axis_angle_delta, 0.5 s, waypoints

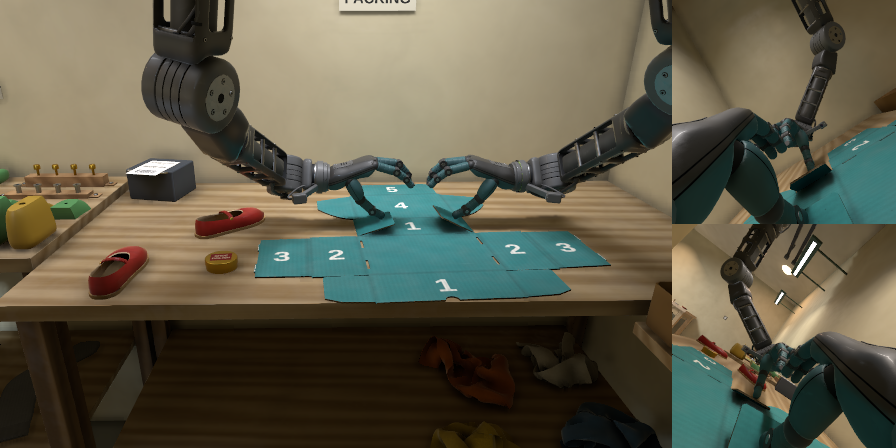R 324 -115 65, 2 77 -64, 2 64 77, 70, tips 15 6 125, 21 91 125, 4 91 125, -12 91 122. L 324 -6 65, 2 -76 -65, -3 64 -76, 70, tips 15 -5 125, 21 -91 126, 4 -91 125, -12 -91 122. Base. Camera -640 119 397, 93 -1 -37, -1 -100 0

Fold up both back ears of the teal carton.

right position: 0.0 -0.1 0.1; rotation: -0.62 -0.10 0.78 0.9; gripper: 7.4; thumb: -0.1 -0.5 -0.1; index: 0.0 0.0 0.0; middle: 0.0 -0.1 0.0; ring: 0.0 0.0 0.0
left position: -0.1 0.4 0.2; rotation: 0.52 0.01 0.86 1.0; gripper: 7.4; thumb: -0.1 0.4 0.0; index: 0.0 0.0 0.0; middle: 0.0 0.0 0.0; ring: 0.0 0.0 0.0
base: 0.0 0.0 0.0
